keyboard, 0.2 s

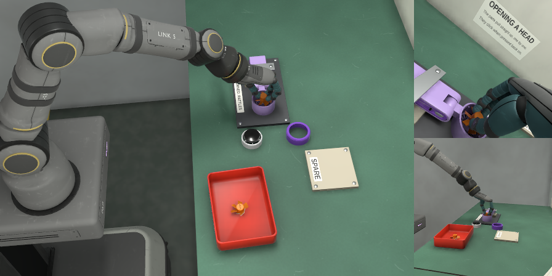R 64 927 802, 8 99 11, 99 -7 -9, 8, tips 13 29 105, 19 48 105, 4 51 105. Camera 979, -5 80 59, 100 7 0

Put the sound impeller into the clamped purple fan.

> x8 thumb -2 -13 5 index 1 9 4 middle 0 4 1
